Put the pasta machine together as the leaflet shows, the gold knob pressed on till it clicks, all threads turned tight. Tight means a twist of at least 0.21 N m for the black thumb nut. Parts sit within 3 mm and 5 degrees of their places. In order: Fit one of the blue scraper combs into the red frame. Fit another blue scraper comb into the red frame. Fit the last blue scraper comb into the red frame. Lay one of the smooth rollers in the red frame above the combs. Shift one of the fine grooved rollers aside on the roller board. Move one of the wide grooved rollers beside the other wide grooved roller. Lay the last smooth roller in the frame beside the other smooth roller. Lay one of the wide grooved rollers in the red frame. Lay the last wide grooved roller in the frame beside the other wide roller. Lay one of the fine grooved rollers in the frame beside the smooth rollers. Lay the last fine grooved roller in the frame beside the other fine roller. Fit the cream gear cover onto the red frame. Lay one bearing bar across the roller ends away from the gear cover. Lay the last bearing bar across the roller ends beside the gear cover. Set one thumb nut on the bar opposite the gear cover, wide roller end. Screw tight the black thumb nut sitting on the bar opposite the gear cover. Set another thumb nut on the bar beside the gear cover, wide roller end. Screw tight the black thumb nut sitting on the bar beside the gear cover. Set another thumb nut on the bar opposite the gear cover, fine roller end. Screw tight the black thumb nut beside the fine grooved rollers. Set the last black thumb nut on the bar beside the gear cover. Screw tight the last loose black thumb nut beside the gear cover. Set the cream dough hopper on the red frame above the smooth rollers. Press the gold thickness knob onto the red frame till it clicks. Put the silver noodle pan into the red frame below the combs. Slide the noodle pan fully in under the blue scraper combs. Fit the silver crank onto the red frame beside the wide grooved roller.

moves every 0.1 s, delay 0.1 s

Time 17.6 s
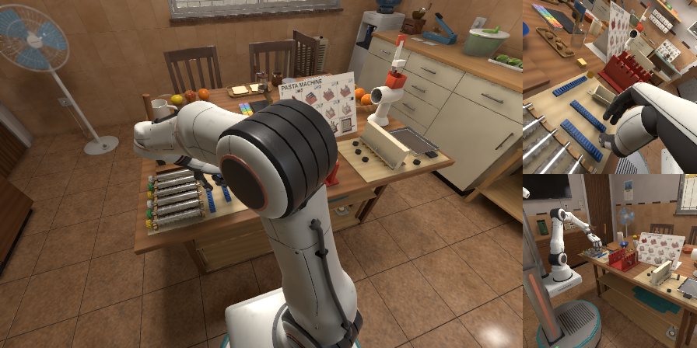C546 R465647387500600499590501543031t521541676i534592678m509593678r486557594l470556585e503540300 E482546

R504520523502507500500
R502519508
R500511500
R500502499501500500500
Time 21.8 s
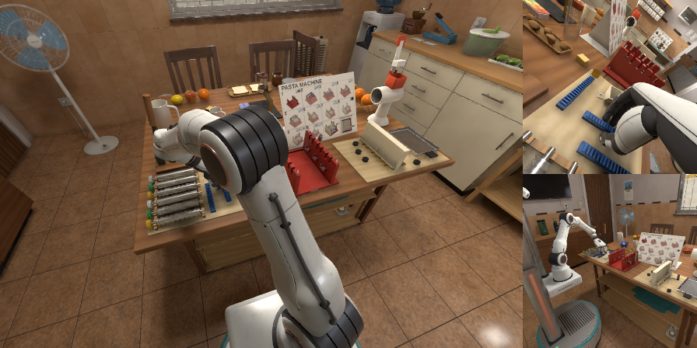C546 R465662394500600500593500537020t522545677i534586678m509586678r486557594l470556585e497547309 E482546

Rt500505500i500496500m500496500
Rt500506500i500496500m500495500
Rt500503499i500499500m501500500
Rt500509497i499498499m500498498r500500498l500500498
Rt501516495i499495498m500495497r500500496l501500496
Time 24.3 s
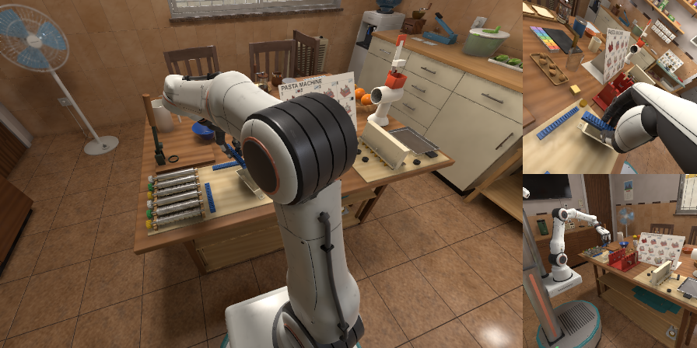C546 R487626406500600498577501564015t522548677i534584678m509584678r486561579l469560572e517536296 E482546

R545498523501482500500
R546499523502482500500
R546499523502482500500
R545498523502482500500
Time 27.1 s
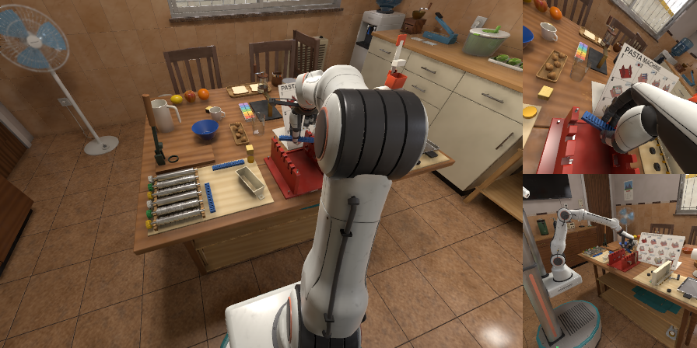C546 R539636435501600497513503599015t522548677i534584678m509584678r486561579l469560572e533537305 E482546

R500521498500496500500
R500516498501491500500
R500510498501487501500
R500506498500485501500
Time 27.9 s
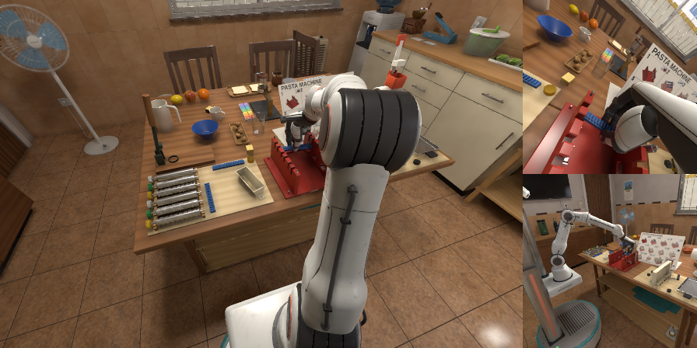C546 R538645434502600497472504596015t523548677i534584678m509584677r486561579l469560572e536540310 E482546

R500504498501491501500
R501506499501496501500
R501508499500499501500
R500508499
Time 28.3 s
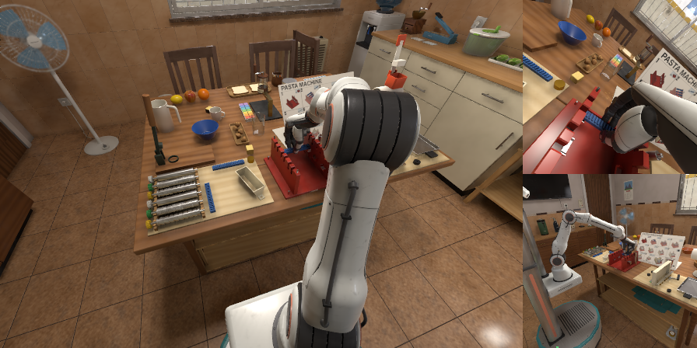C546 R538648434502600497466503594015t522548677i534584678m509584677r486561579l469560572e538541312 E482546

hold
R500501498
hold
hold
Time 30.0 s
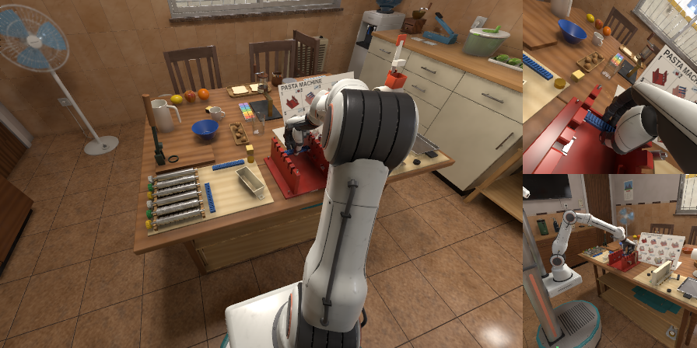C546 R538649434501600497467503594021t522545677i534587678m509587678r486561580l469559573e538541313 E482546

Ri500501500r500497509l501497508
Rm500501500r500500506l501499505
Rr500499504l500500503
Rr500500503l500500502
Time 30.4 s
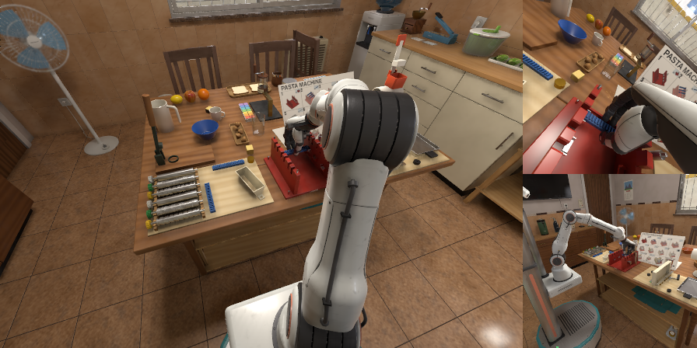C546 R538649434501600497467503594022t522545677i534588678m509588678r486558588l469557580e538541313 E482546

R500495499l500500502
R500486499r500500503l501500502
R499475499r500500503l501500502
R498466499
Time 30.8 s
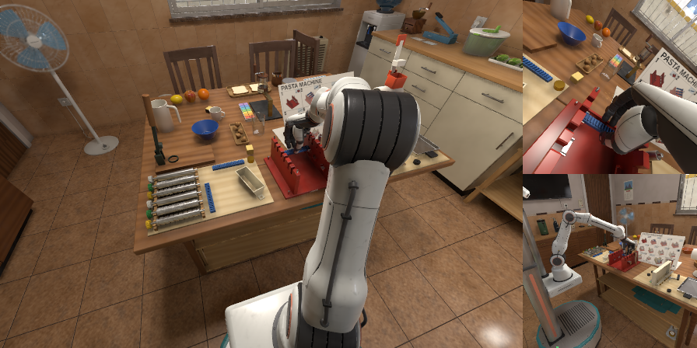C546 R538644434501600497467503594022t522545677i534588678m509588678r486558592l469557582e537540310 E482546

R492462498r500499502l500499502
R479463496r500499501
R466467495500500500500
R457472494l501500501
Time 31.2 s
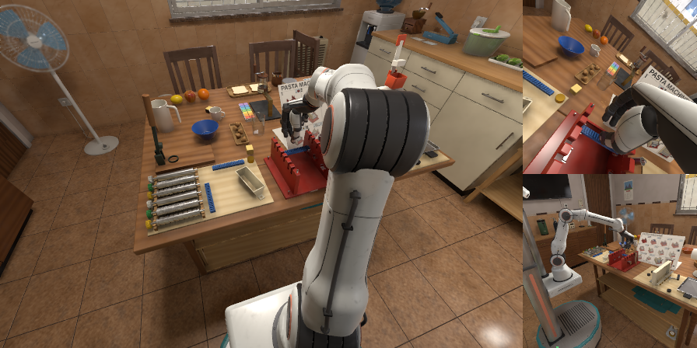C546 R527627432501600498467502594022t522545677i534588678m509588678r486557594l469555584e534537305 E482546

R454478494500501500500
R452486494
R451492493501500501500
R450497493
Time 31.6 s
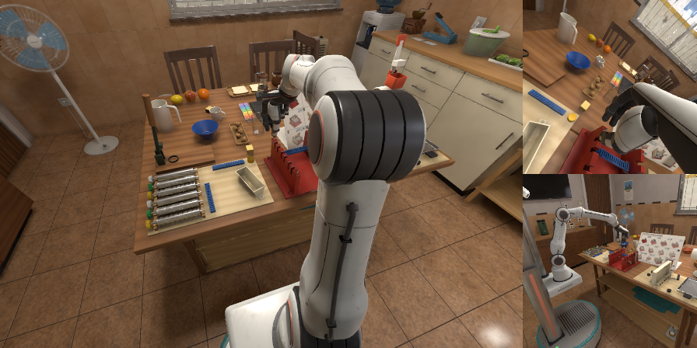C546 R506621430501600498468502595022t522545677i534588678m509588678r486557594l470556585e529536300 E482546

R450501493501500501500
R451508493
R454516493
R459525494501501501500
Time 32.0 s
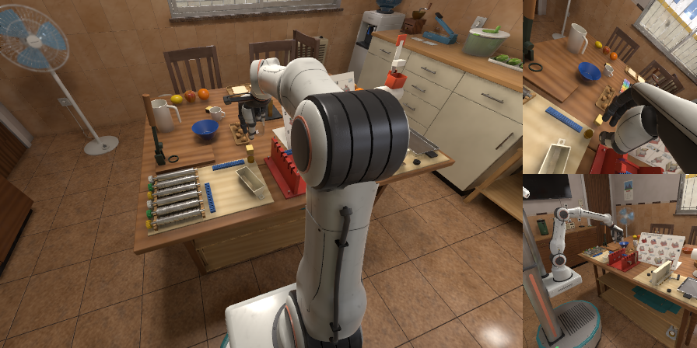C546 R487625428501600499468502595022t522545677i534588678m509588678r486557594l470556585e524536301 E482546

R463533494
R469538495
R473540496
R478539496501500501500
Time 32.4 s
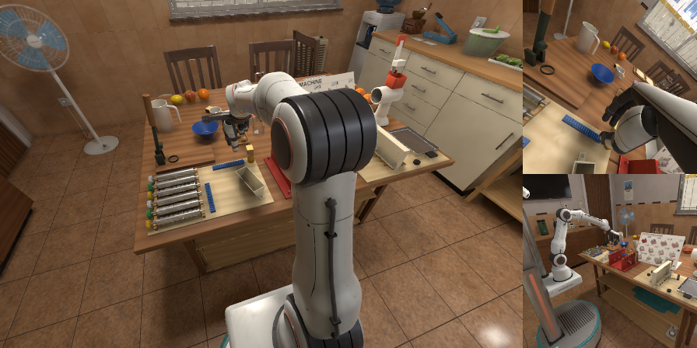C546 R471644426501600499469501595022t522545677i534588678m509588678r486557594l470556585e519539306 E482546

R483536496
R492528498
R499520499
R502510499
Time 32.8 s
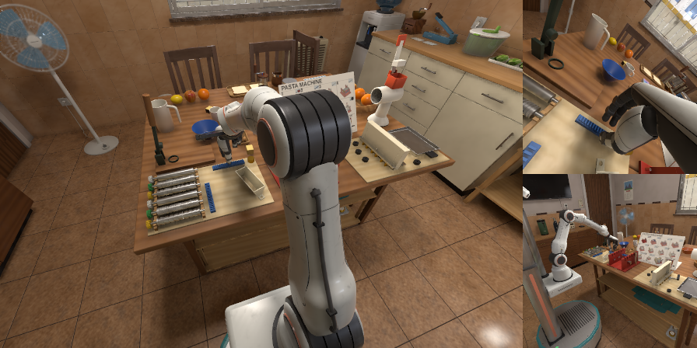C546 R467655425501600499469501595022t522545677i534588678m509588678r486557594l470556585e516541310 E482546

hold
hold
hold
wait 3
R501498500
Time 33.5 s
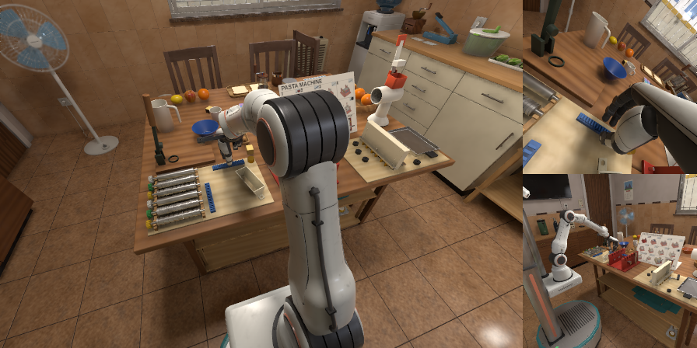C546 R468655425500600500469500595022t522545677i534588678m509588678r486557594l470556585e516541310 E482546

hold
R501499500
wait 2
R498503498500500501500
R495508497
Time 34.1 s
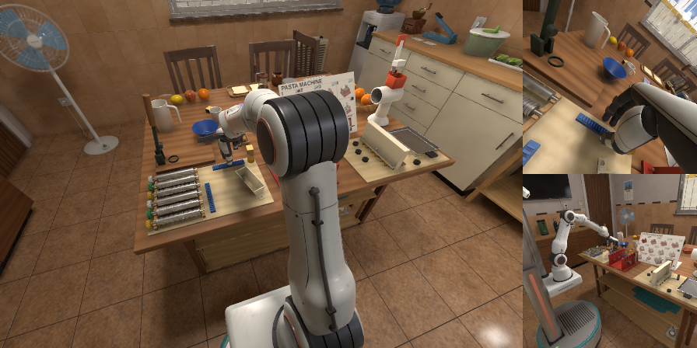C546 R468655425500600500469500595022t522545677i534588678m509588678r486557594l470556585e516542311 E482546

R496511498
R499510499
R500510499
R501509499
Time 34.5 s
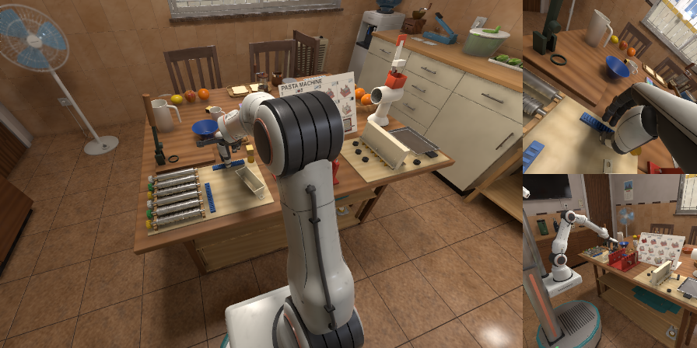C546 R466660425500600500469500595022t522545677i534588678m509588678r486557594l470556585e515543313 E482546

R501505499
R501501499
Rt499500499
Rt499504499i499498500m500497500
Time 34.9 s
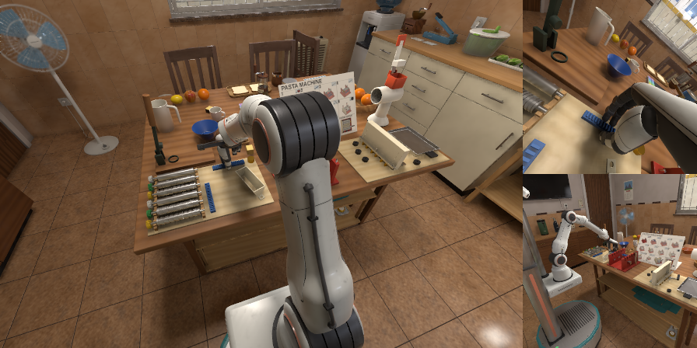C546 R466662425500600500469500595022t522545677i534588678m509588678r486557594l470556585e514543313 E482546

Rt499506500i499496500m500495500
Rt500504500m500495500
Rt500499500i500496500m500500499
Rt500505499i500499500m500498499l500500499
Rt501512497i499497499m500495498r500501496l500500497
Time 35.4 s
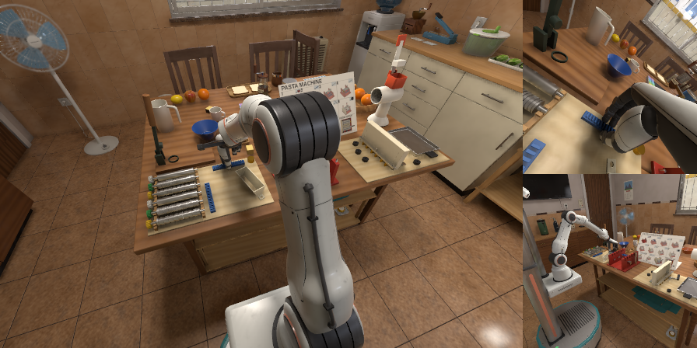C546 R466662425500600500469500595018t521546677i534585678m509585678r486557594l470556585e514543313 E482546

Rt502519494i499494497m499492497r500500496l501500496
Ri499493497m499492497r500500496l501501496
Rt501518494i499492497m499491496r500500496l501501496
Rt501517495r500500496l501501496
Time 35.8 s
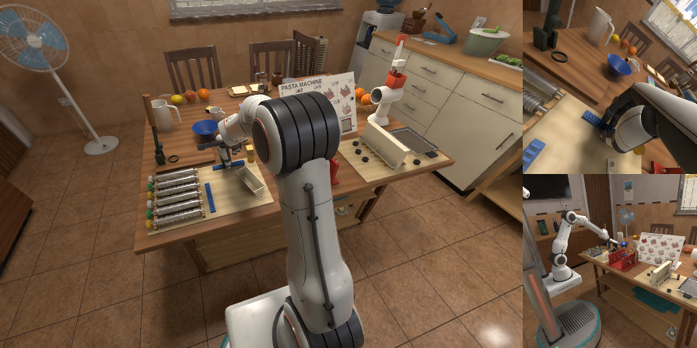C546 R466662425500600500469500595015t522549676i533585677m509584678r486557589l470556580e514543313 E482546

Rr500501496
Rm500491497r499501496l500501497
hold
R501498499r499501496l500501497
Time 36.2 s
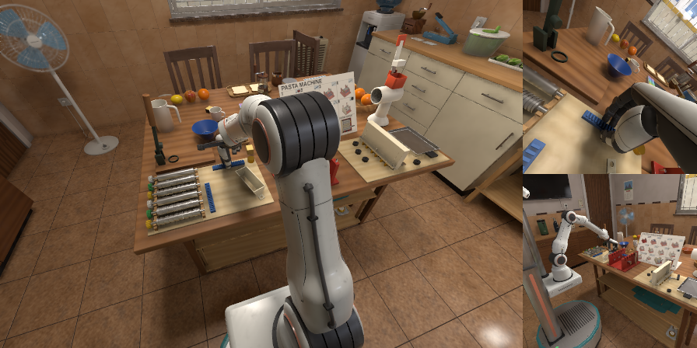C546 R466662425500600500469500595015t522549676i534585677m509584678r486558583l470558575e514543313 E482546

R501490499
R501480499r500501497l500501497
R503472500
R508470499500501500500r500502499
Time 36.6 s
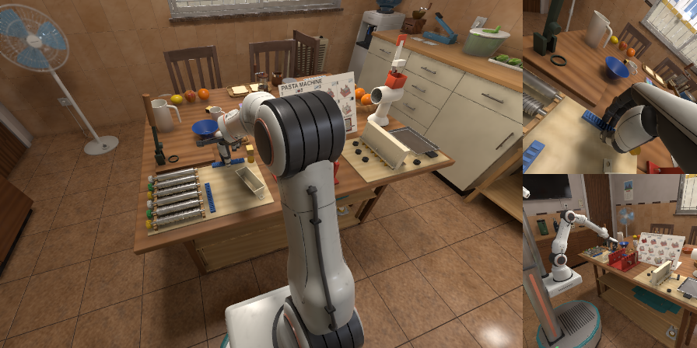C546 R467654425500600500470500595015t522549676i534585677m509584678r486559580l469559572e516541310 E482546

R518466498500503500500
R528463498500504500500
R535461497499505500500r499502499
R539464496499506500500
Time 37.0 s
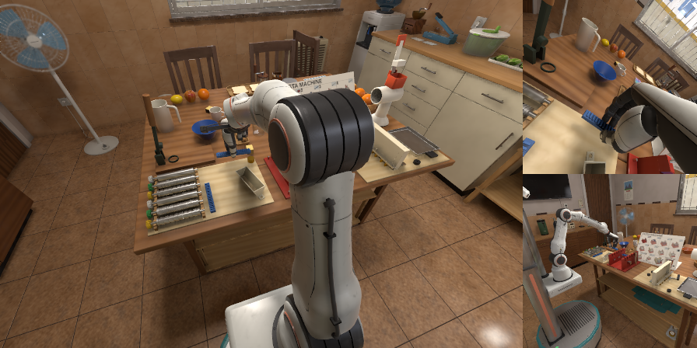C546 R477640424499600500475500597015t522549676i534585677m509584678r486560580l469559572e521537302 E482546

R543471496499506499500
R547478496499507499500
R551487496499508499500
R553494496499508499500
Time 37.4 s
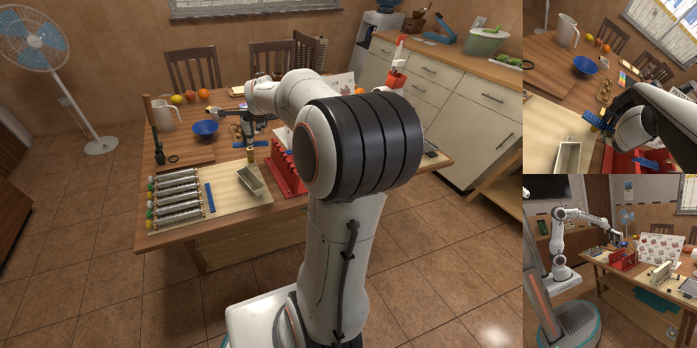C546 R497630423499600500485500599015t522549676i534585677m509584678r485561579l469559572e527534294 E482546

R553498495499508499500
R554499495499508499500
R554500495499508499500
R553500496499508499500
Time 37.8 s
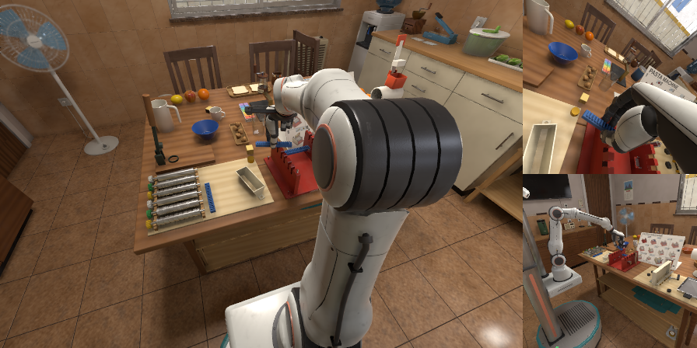C546 R523630420498600499499501600015t522549676i534585677m509584678r485561579l469559572e530533290 E482546

R552500496500508498500
R550500496500508499500
R540500496499506499500
R528500497499504498500
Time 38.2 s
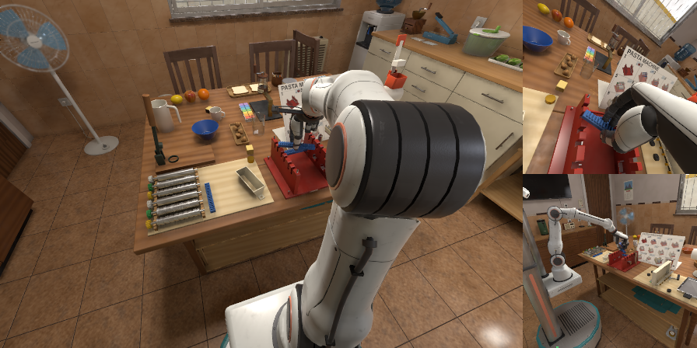C546 R541630419498600499509502600015t522549676i534585677m509584678r485561579l469559572e533533288 E482546

R514500499
R504500499500501499500
hold
hold
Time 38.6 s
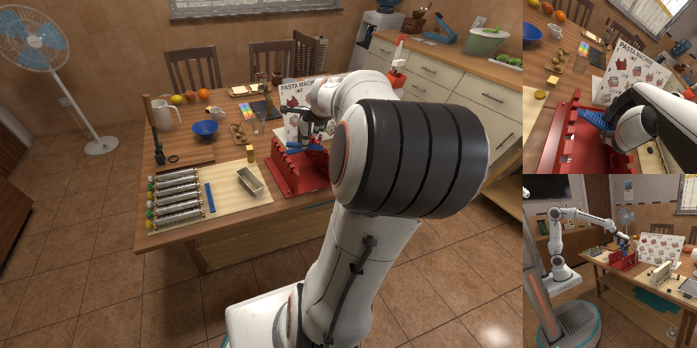C546 R544630419499600498511502599015t522549676i534585677m509584678r485561579l469559572e533533288 E482546

R500499500
hold
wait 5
R500500499
hold
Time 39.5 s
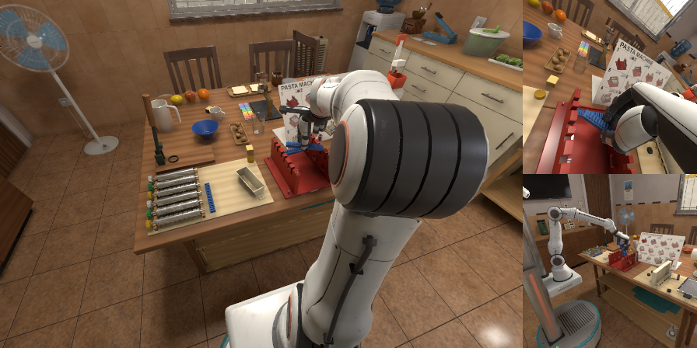C546 R544630419500600498511502599015t522549676i534585677m509584678r485561579l469559572e533533289 E482546

hold
hold
R499507500499500498500
R499515500499499497500
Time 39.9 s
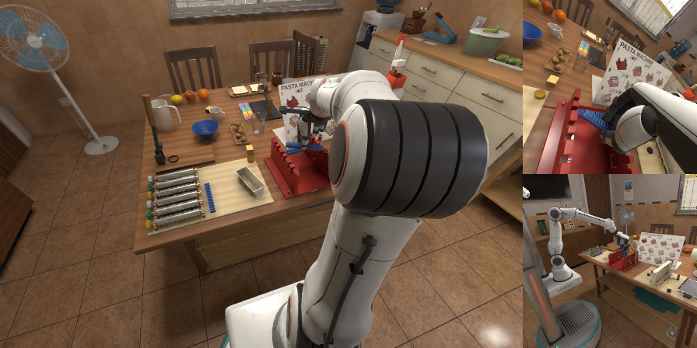C546 R544632419501600497510503599015t522549676i534585677m509584678r485561579l469559572e533533289 E482546

R499522500
R500523499500499499500
R500521498500495500500
R500515498500490500500
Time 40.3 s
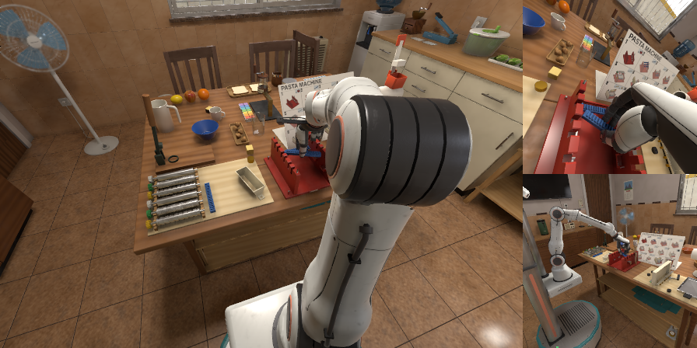C546 R544641419503600497507503600015t522549676i534585677m509584678r485561579l469559572e534534293 E482546

R501508498501486500500
R500505498501484500500
R501502498500484501500
R500502498500484501500
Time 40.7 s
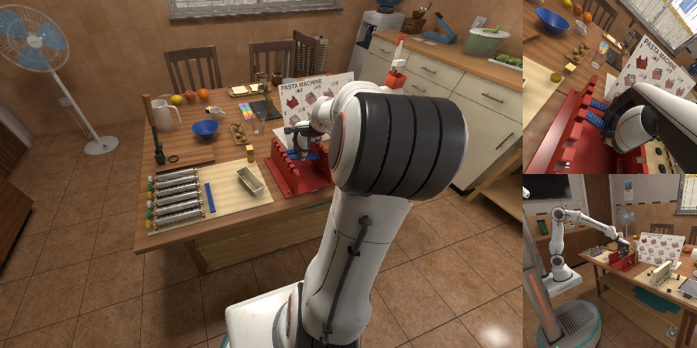C546 R544645418504600498483503599015t522549676i534585677m509584678r485561579l469559572e535534296 E482546

R500501499501484501500
R500502499500486501500
R501505499500492501500
R501507499500497501500
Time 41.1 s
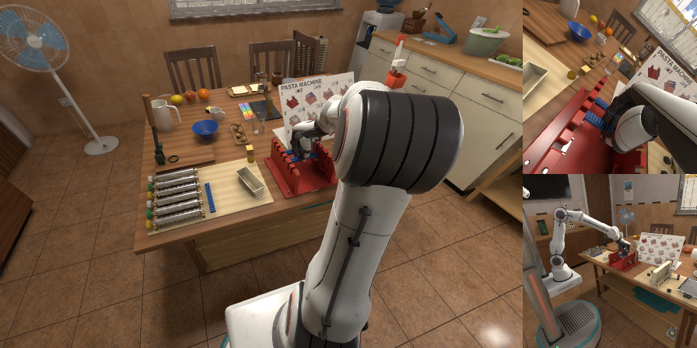C546 R544646418504600499465502593015t522549676i534585677m509584678r485561579l469559572e537536299 E482546

R500508499
R499507499i499492498m499490496
hold
R500501499
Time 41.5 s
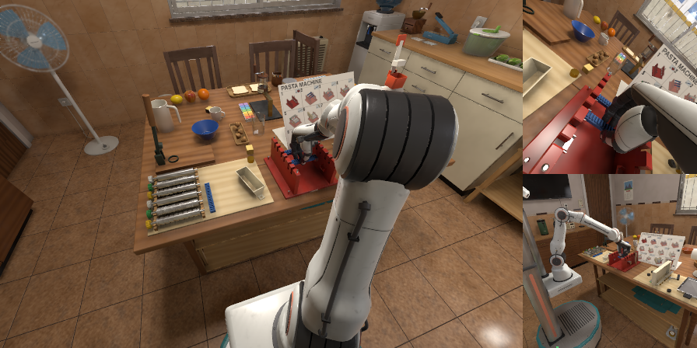C546 R544649418503600499464502593015t521548676i534585678m509584678r485561579l469559572e538536300 E482546

hold
hold
R500499499
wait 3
Rt500515495i499494498m499492496
Rt500506498i500497499m500497498
Rt500499500i500501500m500501500
Rt500499500
Rt500499500i500502500m500502500
Rt500498500i500502500m500502500r501500500l499500500
Ri500502500
hold
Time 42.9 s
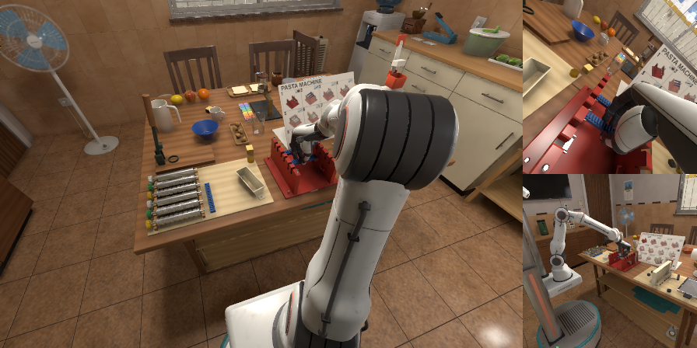C546 R544649418503600499464502593022t521545677i534588678m509587678r486561579l468559572e538536300 E482546

Rm500501500r500496504l501498505
Rr499497509l501499504
Rr500497509l502498508
Rr500499504l501499503
Rr500500503l501500502
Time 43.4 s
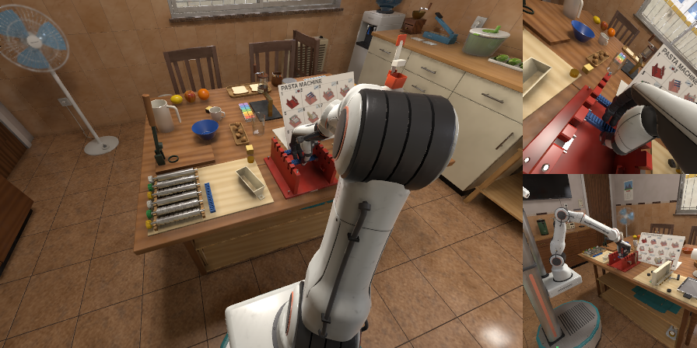C546 R544649418503600499464502593022t521545677i534588678m509588678r486557589l469556579e538536300 E482546

Rr500500503l500500502
R500491499
R500481499r500500503l500500502
R499469499r500500503l501500502
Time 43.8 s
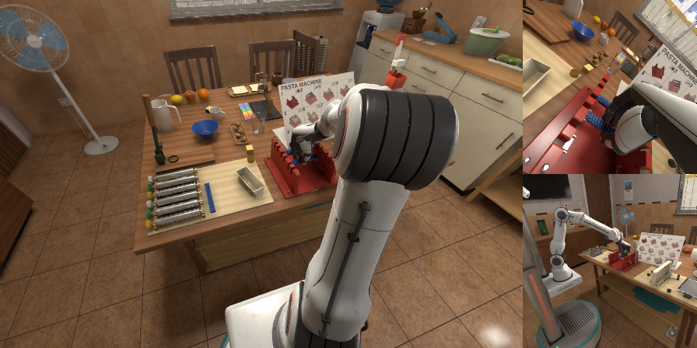C546 R544647418503600499464502593022t521545677i534588678m509588678r486557591l469556581e537535298 E482546

R497461498501502500500l501500502
R486461493502508500500
R474469487502514501500l500499502
R469479486503515501500
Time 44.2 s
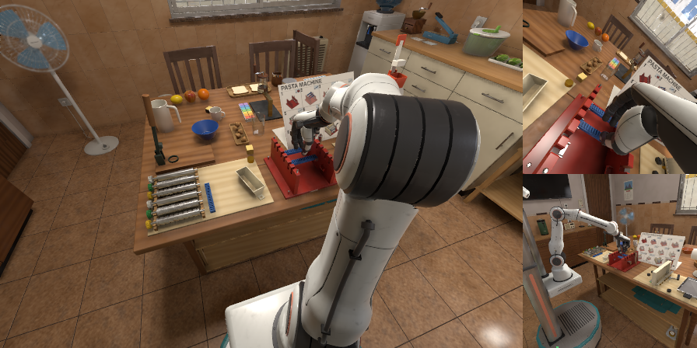C546 R540631416502600501472500596022t521545677i534588678m509588678r486557594l470556583e533532287 E482546

R471487487503514501500
R473494488503514501500l501500500
R475497489502513501500
R476499489502512501500
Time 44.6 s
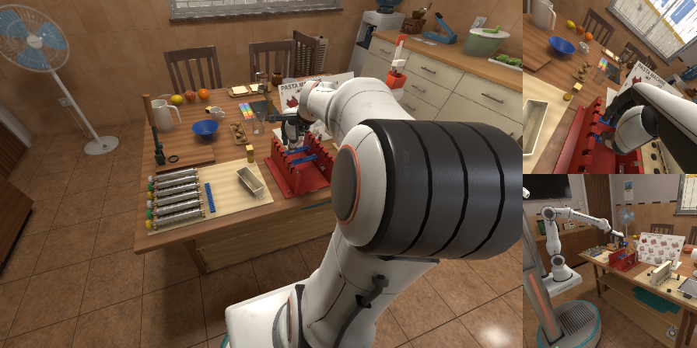C546 R528626411502600505494495600022t521545677i534588678m509588678r486557594l470556584e531531276 E482546

R477499489502511500500
R477499490503511500500
R476499490503512500500
R475500489502513500500
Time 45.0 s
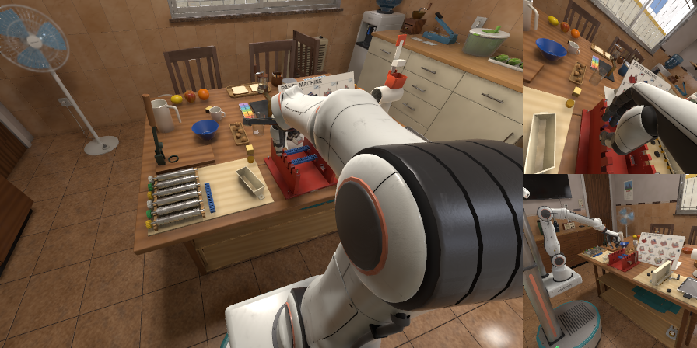C546 R517626407503600509512491599022t521545677i534588678m509588678r486557594l470556584e531531270 E482546

R472500488502514500500
R469500487503516500500
R467500486503517499500
R466500486503517499500
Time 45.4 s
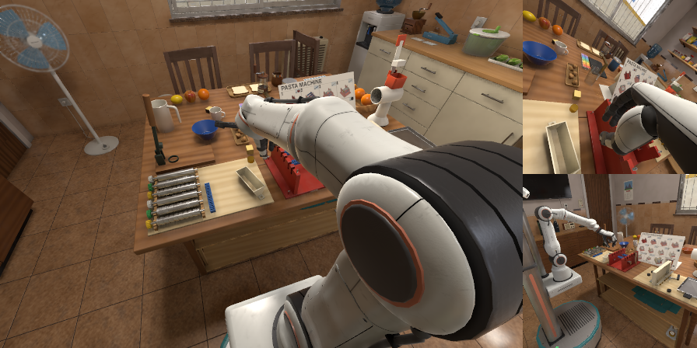C546 R505626402506599513534485593022t521545677i534588678m509588678r486557594l470556584e531531272 E482546

R465500485503518499500
R465501485503518499500
R465502486502517498500
R465502486501517498500
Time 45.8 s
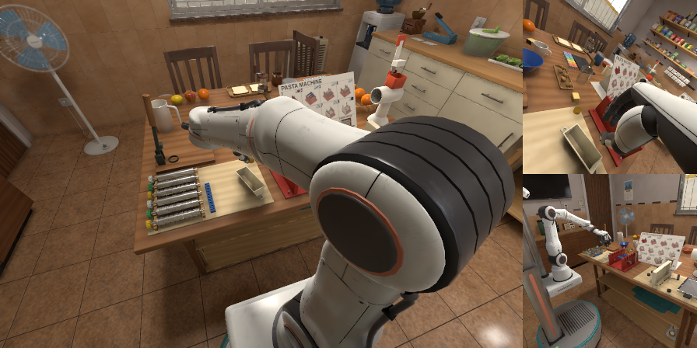C546 R488625395514597518560477577022t521545677i534588678m509588678r486557594l470556584e524532280 E482546

R465502485501518498500
R465503485501518498500
R465508486500518497500
R466515486500518497500
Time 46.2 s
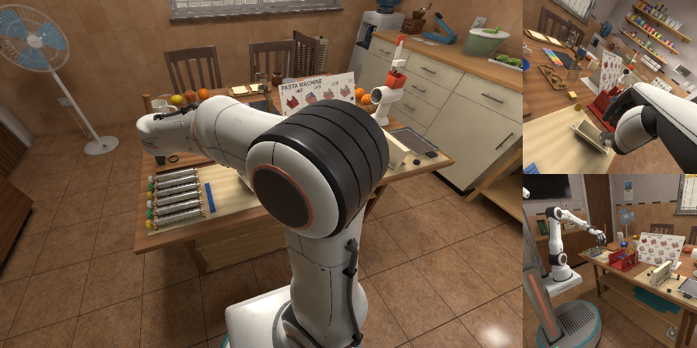C546 R474626390521596518575472560022t521545677i534588678m509588678r486557594l470556584e509536291 E482546

R466527486500518497500
R469537487500516497500
R475542489500513498500
R481543491500511499500
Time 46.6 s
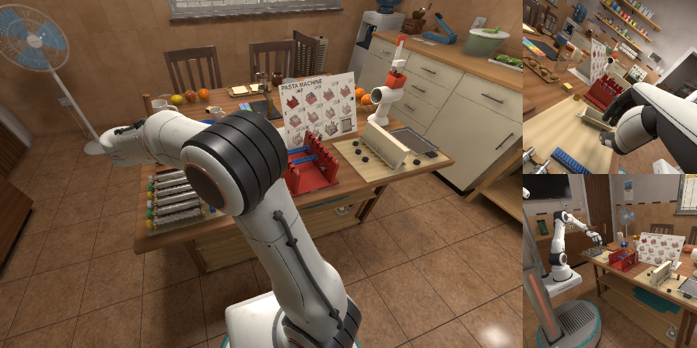C546 R460638384531594514586466538022t521545677i534588678m509588678r486557594l470556584e489548302 E482546

R490536495499506500500
R498527498498502500500
R502515499
hold
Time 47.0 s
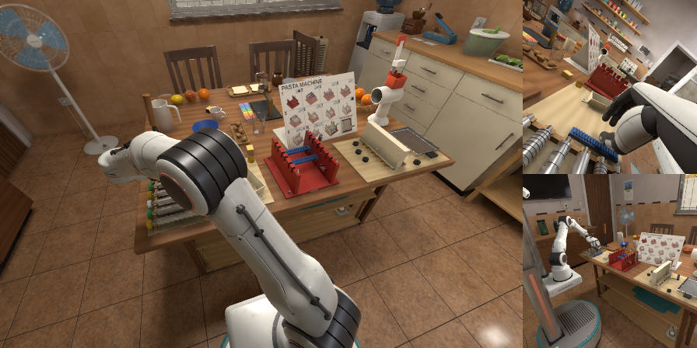C546 R456652382534593512588464531022t521545677i534588678m509588678r486557594l470556584e482555306 E482546

hold
R501499499
R501499499500500501500
hold
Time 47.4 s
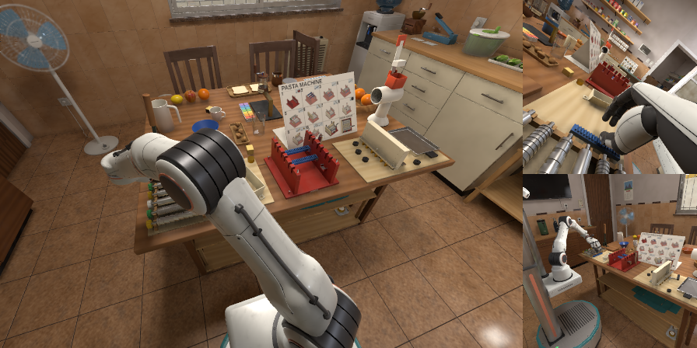C546 R456652382533594511589465531022t521545677i534588678m509588678r486557594l470556584e482554306 E482546

hold
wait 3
R502499500
hold
hold
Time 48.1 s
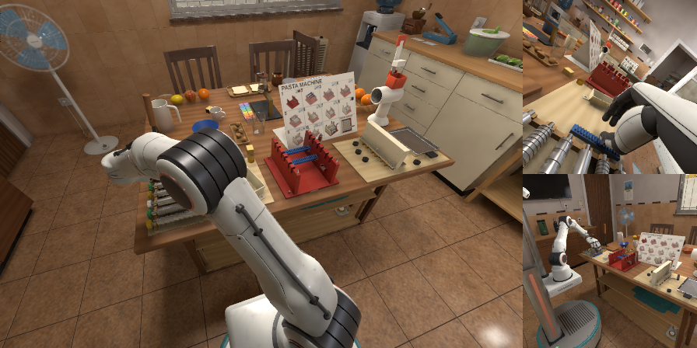C546 R457652382532594511589466531022t521545677i534588678m509588678r486557594l470556584e483554306 E482546

hold
R504503501
R506508502499500500500
R505509501
R502507500
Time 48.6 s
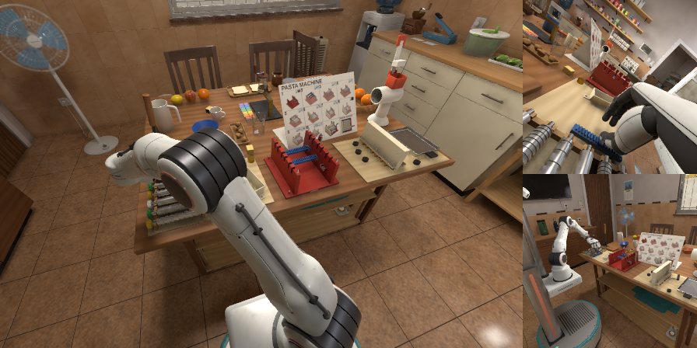C546 R458655382532594510589466531022t521545677i534588678m509588678r486557594l470556584e482555307 E482546

R501503500
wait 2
Rt500497501
hold
Rt501497501
R502501499t501496501
R504501502
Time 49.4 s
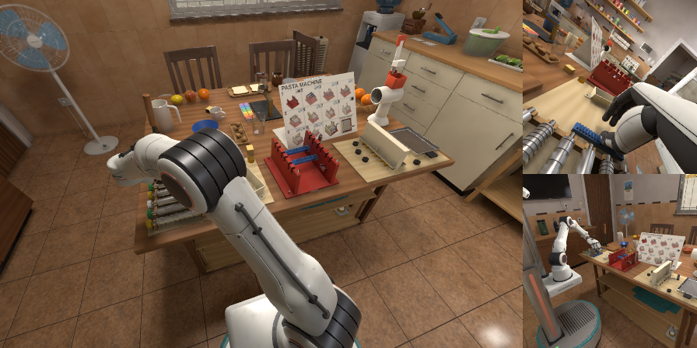C546 R458656383532594511589466531021t521546676i534588678m509588678r486557594l470556584e482555307 E482546

R506501507t501496501
R508501511t501496501
R509501512
R507501509t501496501
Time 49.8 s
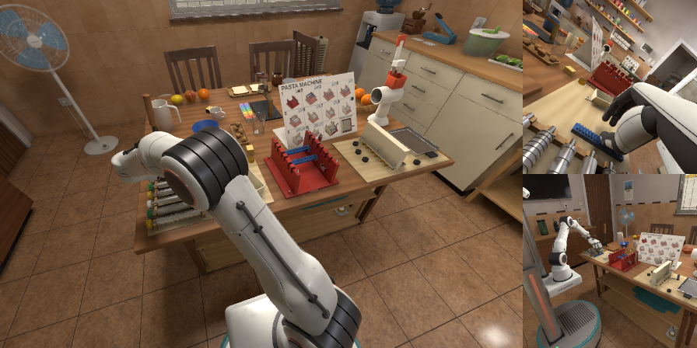C546 R460655387532594510589467531022t521545677i534588678m509588678r486557594l470556584e483555309 E482546

R504501504
hold
hold
R501492500
R502485499500500500500
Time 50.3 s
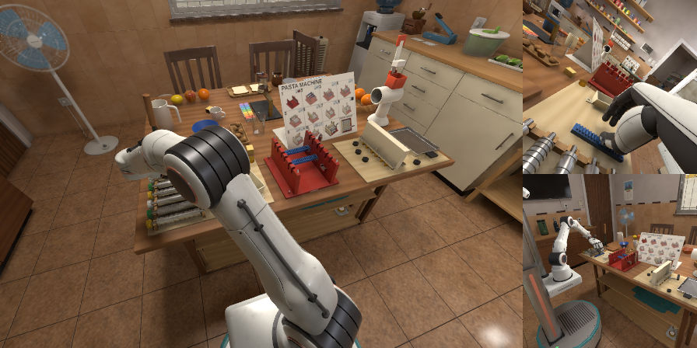C546 R461655388532594510589466531023t521544677i534588678m509588678r486557594l470556584e484555309 E482546

R501484496498500506500t500501500
R500489494496501511500t500502499
R500493493496500514500t500503499
R500498492495500515500
